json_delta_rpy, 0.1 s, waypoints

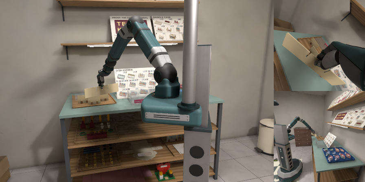R 600 -354 181, 8 -8 -99, 83 -55 11, 0, tips 15 41 124, 20 52 125, 5 53 125. Base. Camera -83 964 466, 28 -93 -22, -96 -29 -3

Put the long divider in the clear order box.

{"arm": {"position": {"x": -0.9, "y": 0.4, "z": 1.1}, "rotation": {"roll": -0.1, "pitch": 0.1, "yaw": -0.1}, "thumb": {"thumb_x": 3.1, "thumb_y": 27.5, "thumb_z": -14.0}, "index": {"index_x": -1.0, "index_y": -18.8, "index_z": -9.6}, "middle": {"middle_x": 0.2, "middle_y": -9.6, "middle_z": -5.2}}, "base": {"forward": -51.5, "left": 2.4, "turn_left": -5.9}}
